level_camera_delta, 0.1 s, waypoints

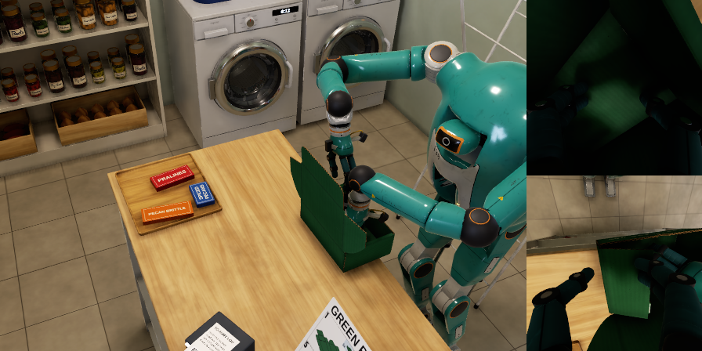R 231 1075 1236, 9 97 -20, 40 -22 -89, 59, tips 0 -38 145, 12 36 147, -12 42 146. L 255 1175 1081, 0 100 1, -35 1 -94, 73, tips 0 45 146, 12 -44 147, -12 -46 147. Base. Camera 2044, 0 65 76, 100 0 0

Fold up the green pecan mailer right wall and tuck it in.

R502520494509500504514t500494500i500507500m500511500 L503512500499500499501t500500501i500500500m500499500 B500500500
